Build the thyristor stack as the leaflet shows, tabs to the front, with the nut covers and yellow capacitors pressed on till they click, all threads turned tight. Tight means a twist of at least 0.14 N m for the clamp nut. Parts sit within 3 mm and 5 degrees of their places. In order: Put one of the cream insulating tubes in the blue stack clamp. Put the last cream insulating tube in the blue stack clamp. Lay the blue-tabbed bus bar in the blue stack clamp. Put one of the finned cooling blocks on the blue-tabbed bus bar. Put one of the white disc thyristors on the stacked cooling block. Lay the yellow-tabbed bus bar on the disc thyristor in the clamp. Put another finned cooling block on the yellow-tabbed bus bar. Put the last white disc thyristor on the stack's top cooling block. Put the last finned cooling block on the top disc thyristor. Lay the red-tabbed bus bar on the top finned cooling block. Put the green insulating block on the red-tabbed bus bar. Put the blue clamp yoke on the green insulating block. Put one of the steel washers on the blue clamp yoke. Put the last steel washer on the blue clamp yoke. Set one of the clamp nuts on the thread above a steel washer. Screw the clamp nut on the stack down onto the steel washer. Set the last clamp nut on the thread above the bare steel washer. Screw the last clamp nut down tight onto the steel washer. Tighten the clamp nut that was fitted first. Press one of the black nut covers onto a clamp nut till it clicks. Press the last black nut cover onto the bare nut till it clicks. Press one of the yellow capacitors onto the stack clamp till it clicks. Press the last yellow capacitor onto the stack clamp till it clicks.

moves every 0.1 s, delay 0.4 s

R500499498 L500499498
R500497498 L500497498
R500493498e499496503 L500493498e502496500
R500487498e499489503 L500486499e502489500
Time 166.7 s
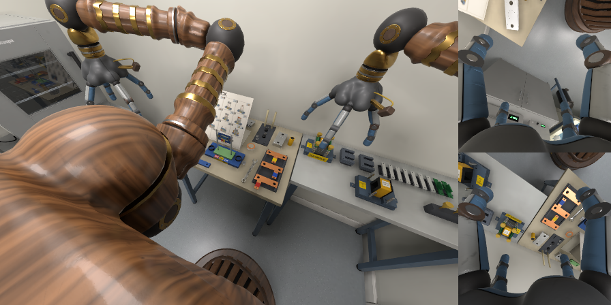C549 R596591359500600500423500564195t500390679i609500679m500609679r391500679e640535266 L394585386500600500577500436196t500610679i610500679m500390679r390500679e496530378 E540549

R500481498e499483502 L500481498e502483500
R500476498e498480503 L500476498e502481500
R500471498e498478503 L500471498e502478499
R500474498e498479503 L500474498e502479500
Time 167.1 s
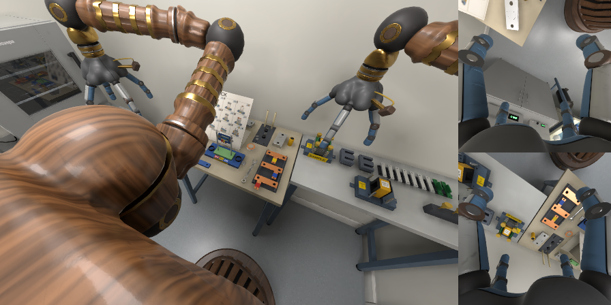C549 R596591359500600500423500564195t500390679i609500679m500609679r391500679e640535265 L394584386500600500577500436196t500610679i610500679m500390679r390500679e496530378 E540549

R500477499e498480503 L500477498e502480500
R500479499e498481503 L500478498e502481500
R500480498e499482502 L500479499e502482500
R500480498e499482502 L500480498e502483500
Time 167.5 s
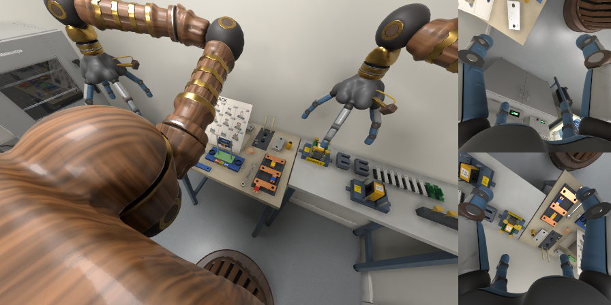C549 R596589359500600500423500564195t500390679i609500679m500609679r391500679e640534266 L394583386500600500577500436196t500610679i610500679m500390679r390500679e496529378 E540549

R500479498e499482503 L500479498e502483500
R500479498e499482503 L500478498e502482500
R500480498e499482503 L500479498e503482500
R500479498e499481503 L500479498e503482500
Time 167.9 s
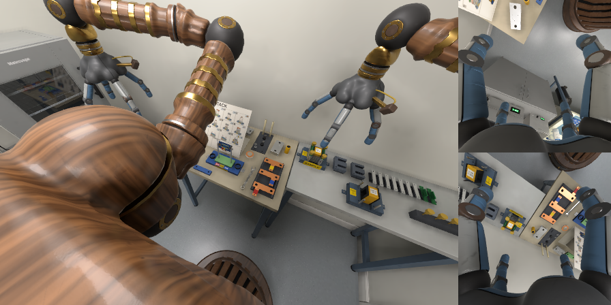C549 R596589359500600500423500564195t500390679i609500679m500609679r391500679e640534265 L394583386500600500577500436196t500610679i610500679m500390679r390500679e496529378 E540549

R500477498e499480503 L500477498e502481500
R500477498e499480503 L500477498e502480500
R500480498e499481502 L500480498e503481500
R500484498e499483502 L501484498e503484500
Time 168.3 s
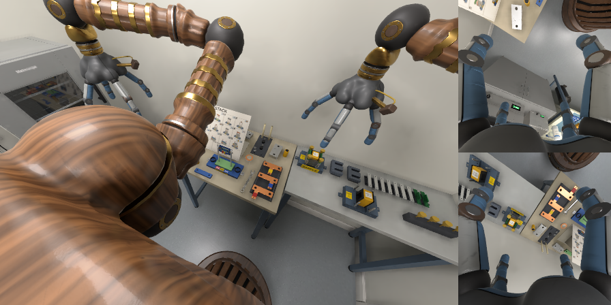C549 R595589359500600500423500564195t500390679i609500679m500609679r391500679e640534265 L394583386500600500577500436196t500610679i610500679m500390679r390500679e496529378 E540549

R501490498e499489502 L501490498e503490500
Re499497503 Le503498500
hold
hold
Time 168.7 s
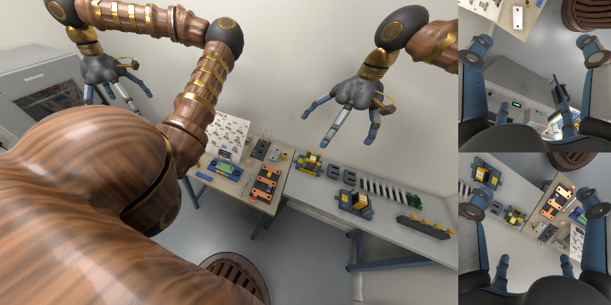C549 R595590359500600500423500564195t500390679i609500679m500609679r391500679e640534265 L394584386500600500577500436196t500610679i610500679m500390679r390500679e496530378 E540549

hold
hold
Rt500504500i496500500m500496500r504500500 L503498487
Rt500509500i491500500m500491500r509500500 L508498476
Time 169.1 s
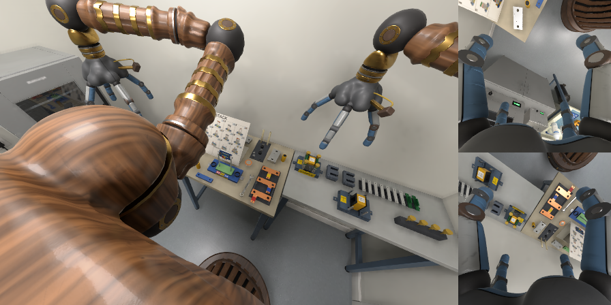C549 R596591359500600500423500564195t500390679i609500679m500609679r391500679e640535265 L395585386500600500577500436196t500610679i610500679m500390679r390500679e496530378 E540549

Rt500511500i489500500m500489500r511500500 L513498463
Rt500510500i489500500m500489500r511500500 L517498454
Rt500507500i489500500m500489500r511500500 L519498448e519494490
Rt500505500i489500500m500489500r511500500 L519498446e519492489
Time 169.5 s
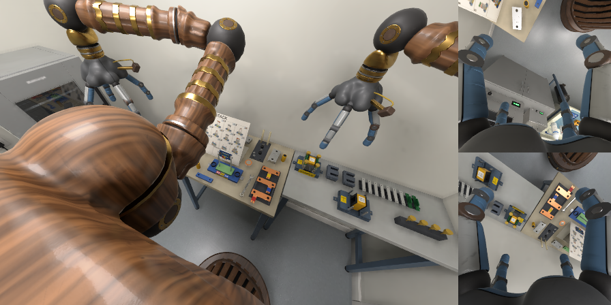C549 R596591359500600500423500564190t500395679i605500679m500605679r395500679e640534265 L396585381500600500577500436196t500610679i610500679m500390679r390500679e498530377 E540549

Rt500505500i489500500m500489500r511500500 L519499445e517493489
R499499498t500506500i489500500m500489500r511500500 L519500445
Rt500508500i489500500m500489500r511500500 L517499449
Rt500508500i489500500m500489500r511500500 L515499454
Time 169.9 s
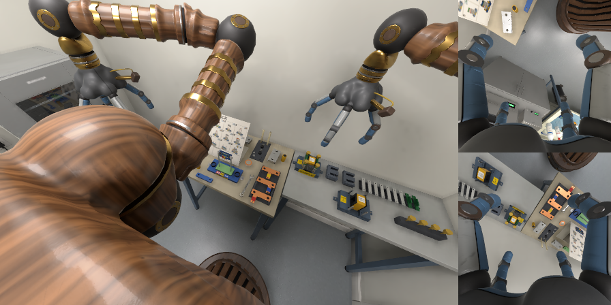C549 R596591359500600500423500564164t500406679i590500679m500590679r410500679e640535265 L404585360500600501577501436196t500610679i610500679m500390679r390500679e505526373 E540549

Rt500509500i489500500m500489500r511500500 L512499464
Rt500509500i489500500m500489500r511500500 L508499475
Rt500509500i488500500m500488500r512500500 L504499487
Rt500509500i488500500m500488500r512500500
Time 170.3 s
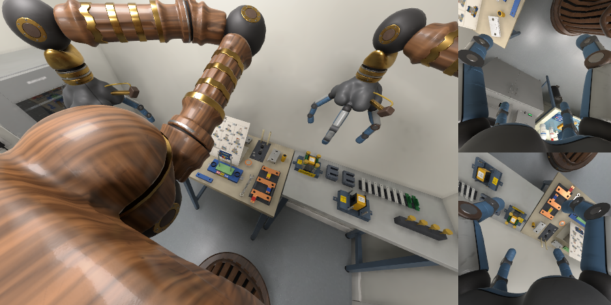C549 R595591359500600500423500564141t500415679i577500679m500577679r423500679e640535266 L411585339500600501577501436196t500610679i610500679m500390679r390500679e509522370 E540549

Rt500509500i488500500m500488500r512500500
Rt500511500i487500500m500487500r513500500
Rt500512500i487500500m500487500r513500500
Rt500512500i487500500m500487500r513500500
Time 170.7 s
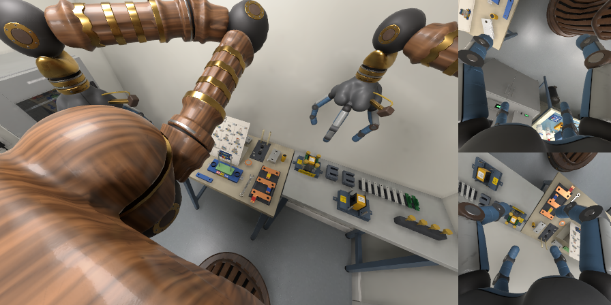C549 R595591360500600500423500564116t500427679i563500679m500563679r437500679e640535266 L414585333500600500577500436196t500610679i610500679m500390679r390500679e509521369 E540549

R500498497t500513500i487500500m500487500r513500500 L500498497
R500498496t500513499i487500499m500487499r513500499 L500498496
R500498496t500513499i487500499m500487499r513500499 L500498496
Rt500513500i487500500m500487500r513500500
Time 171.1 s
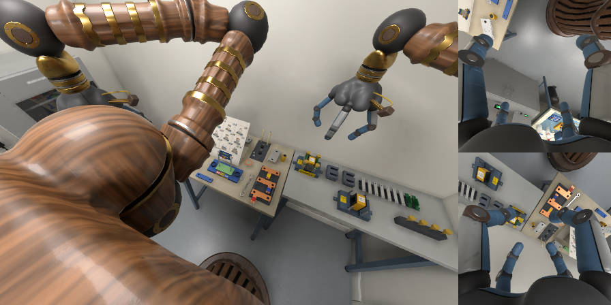C549 R595591359500600500423500564086t500441679i548500679m500548679r452500679e640535266 L414585333500600500577500436196t500610679i610500679m500390679r390500679e509521369 E540549

Rt500512500i489500500m500489500r511500500
Rt500512500i495500500m500495500r505500500
Rt500512500i496500500m500496500r504500500
Rt500504498i491500496m500491496r509500496
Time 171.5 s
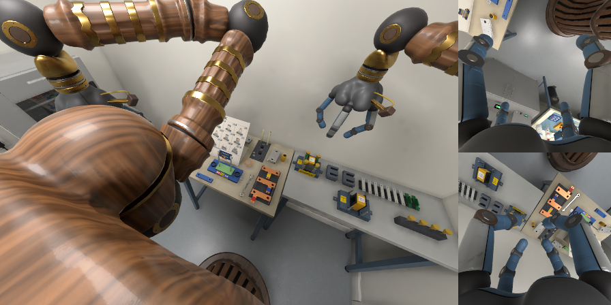C549 R595591359500600500423500564054t500458679i532500679m500532679r468500679e640534265 L414584333500600500577500436196t500610679i610500679m500390679r390500679e509521369 E540549

Rt500501500i498500500m500498500r502500500 B500501500
Rt500503500 B500504501
Rt500512496i486500493m500486493r514500493 B501510502
Rt500500501i502500500m500502500r498500500 B502516504
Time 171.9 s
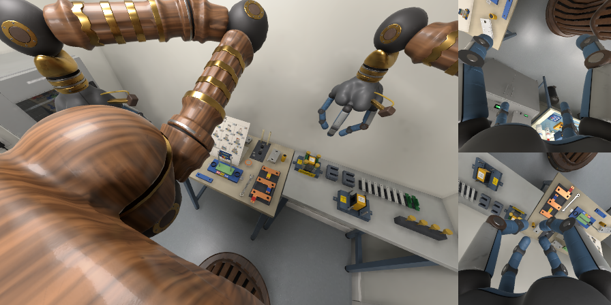C549 R595591359500600500423500564032t500472678i524500678m500524678r476500678e640534265 L414584333500600500577500436196t500610679i610500679m500390679r390500679e509521369 E540549

Rt500499502 B502522506
Rt500497502i509500504m500509504r491500504 B502528507
Rt500501500 B503533508
B504537509
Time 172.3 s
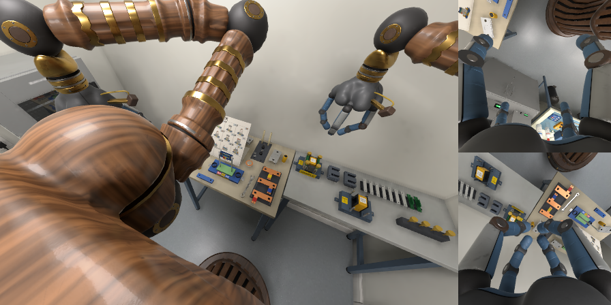C549 R595591359500600500423500564018t500478676i516500675m500516675r484500675e639534266 L413584333500600500577500436196t500610679i610500679m500390679r390500679e508521370 E540549

R499499499 B504542510
B504546511
B504550512
B505553513
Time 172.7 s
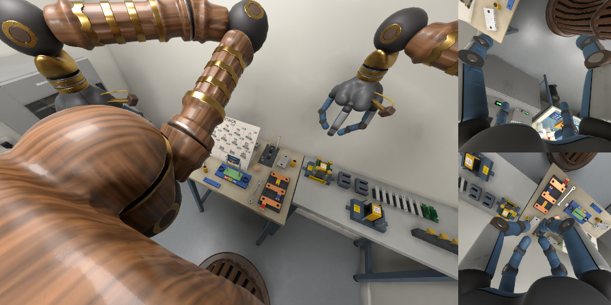C549 R595591359500600500423500564029t500475679i525500679m500524679r475500679e640534266 L413584333500600500577500436196t500610679i610500679m500390679r390500679e509521369 E540549

B505556514
B505558515
B505560515
B505561515
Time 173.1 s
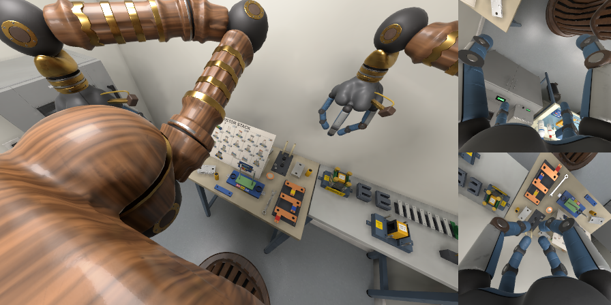C549 R595591359500600500423500564029t500475679i525500679m500525679r475500679e639534266 L413584333500600500577500436196t500610679i610500679m500390679r390500679e509521369 E540549

B505562515
B505562515
B505561515
B505560515
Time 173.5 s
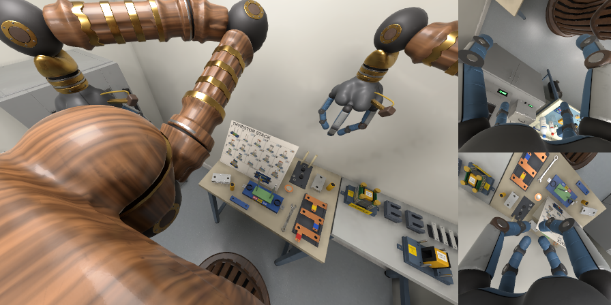C549 R595591359500600500423500564029t500475679i525500679m500525679r475500679e640534265 L413584333500600500577500436196t500610679i610500679m500390679r390500679e509521369 E540549

B505558515
B505556514
B505553513
B505550512
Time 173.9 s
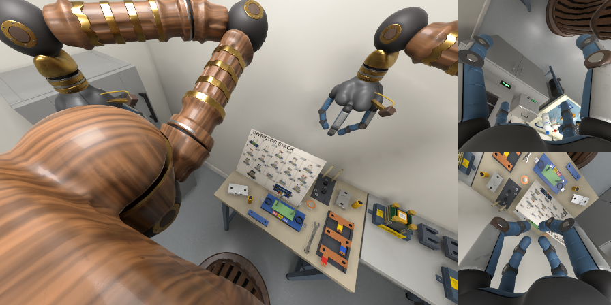C549 R595591359500600500423500564029t500475679i525500679m500525679r475500679e640534265 L414584332500600500577500436196t500610679i610500679m500390679r390500679e509521369 E540549

B504546511
B504542510
B503537509
B503532508
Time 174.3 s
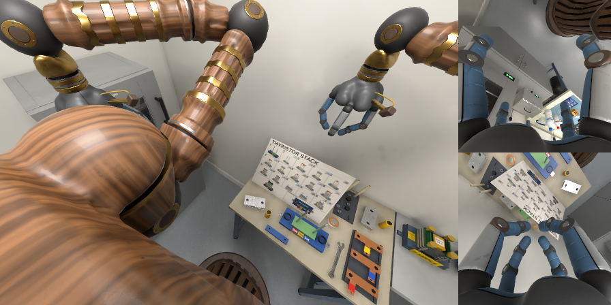C549 R596591359500600500423500564029t500475679i525500679m500525679r475500679e640534265 L414584332500600500577500436196t500610679i610500679m500390679r390500679e510521368 E540549

B502527507
B502522506
B501516504
B501510502
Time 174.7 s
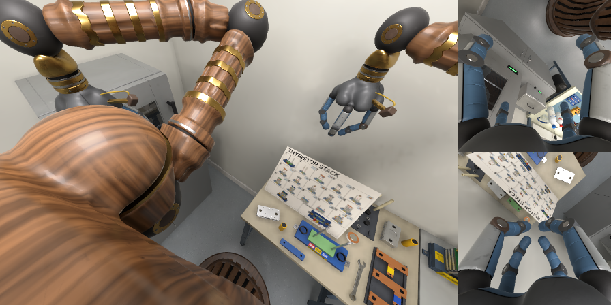C549 R596591358500600500423500564029t500475679i525500679m500525679r475500679e641534264 L414584332500600500577500436196t500610679i610500679m500390679r390500679e510521368 E540549

L501499497
hold
hold
hold
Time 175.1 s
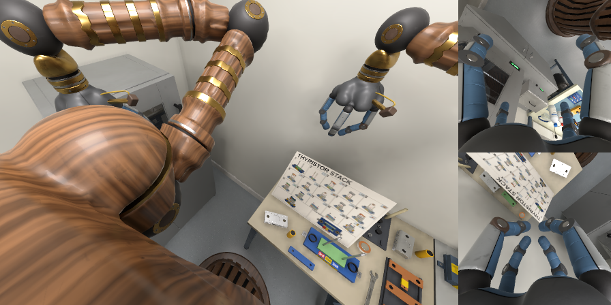C549 R596591358500600500423500564029t500475679i525500679m500525679r475500679e641534264 L414585332500600500577500436196t500610679i610500679m500390679r390500679e510521368 E540549

hold
hold
E494501
E474502
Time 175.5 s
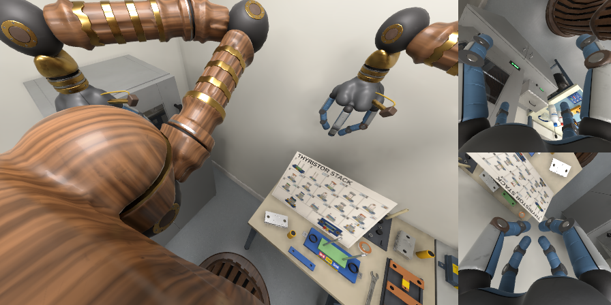C549 R596591359500600500423500564029t500475679i525500679m500525679r475500679e640534265 L414584333500600500577500436196t500610679i610500679m500390679r390500679e509521369 E540549

E443505
R502499497 E410508
E381511
E363513
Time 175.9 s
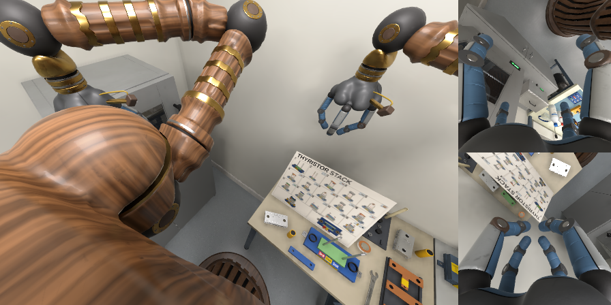C550 R592591362500600500421500561029t500475679i525500679m500525679r475500679e639534269 L411584330500600500579500438196t500610679i610500679m500390679r390500679e505521369 E538549

E357514
E365513
E386511
E417508
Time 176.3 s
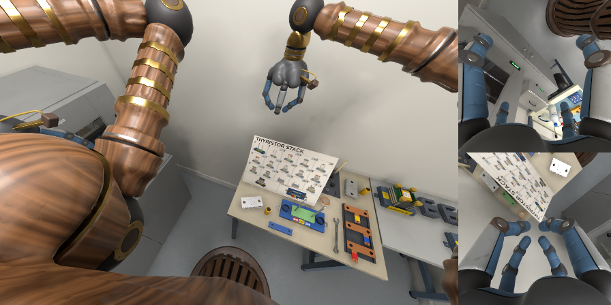C552 R525590389500600500402500521029t500475679i525500679m500525679r475500679e608534327 L376584281500600500598500479196t500610679i610500679m500390679r390500679e444520358 E512552

E452504
hold
hold
hold
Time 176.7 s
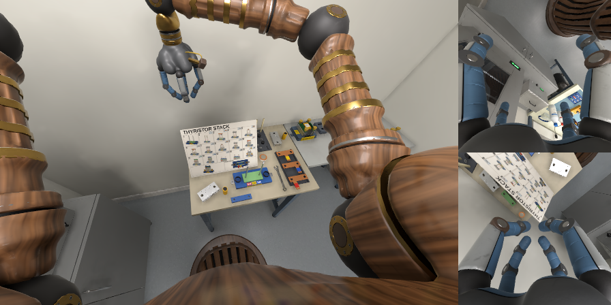C555 R443589382500600500405500469029t500475679i525500679m500525679r475500679e546533369 L368583214500600500595500531196t500610679i610500679m500390679r390500679e388519314 E482555

hold
hold
hold
R515499504501498500500
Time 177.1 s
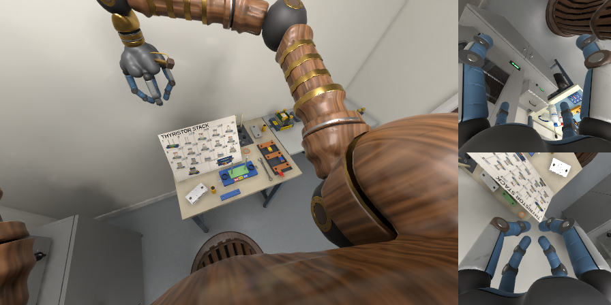C555 R432589377500600500408500462029t500475679i525500679m500525679r475500679e535533372 L370583204500600500593500538196t500610679i610500679m500390679r390500679e382519305 E478555

R529501510501495501500
R540508516501493501500e537506505
R546515520501492501500
R546519522502492500500
R543522523502492500500e538518503
R540524524502492500500e536517501
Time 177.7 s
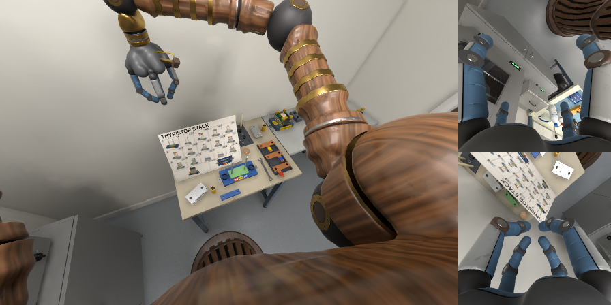C555 R440590380499600501410500457029t500475679i525500679m500525679r475500679e546534374 L370583204500600500593500538196t500610679i610500679m500390679r390500679e383519305 E478555

R540526524501492500500e536517499
R539527525502492500500e533517498
R537527526502492500500e531518497
R536528528502492500500e527519497
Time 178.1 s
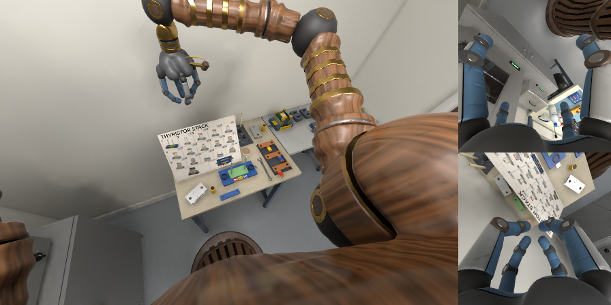C555 R458599390498600504416501446029t500475679i525500679m500525679r475500679e564541375 L370583204500600500593500538196t500610679i610500679m500390679r390500679e382519305 E478555

R534530529502492500500e524522497
R532530529503492500500e523521496
R531530529503492500500e519519496 L501500499
R531531529503492500500e517520496
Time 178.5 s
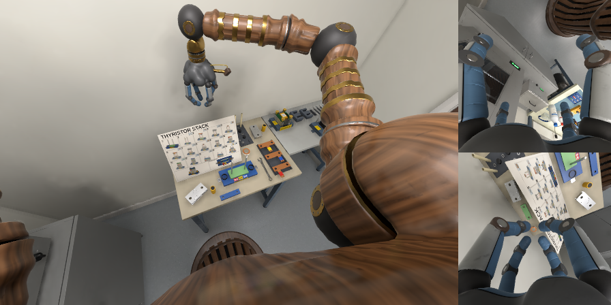C555 R474610402497600506423502436029t500475679i525500679m500525679r475500679e579548373 L370582203500600500593500538196t500610679i610500679m500390679r390500679e382519305 E478555

R529531530503492500500e514518496
R528533530503492500500e511519497
R526533530503492500500e509521497
R524533532503492500500e503520499
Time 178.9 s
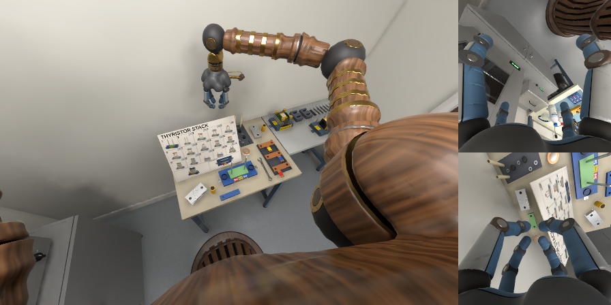C555 R487624416496600508432504427029t500475679i525500679m500525679r475500679e589557371 L370583204500600500593500538196t500610679i610500679m500390679r390500679e382519305 E478555

R522535532503492499500e499521500
R519535532503492500500e496520501
R517537531503492500500
R514538531503492500500
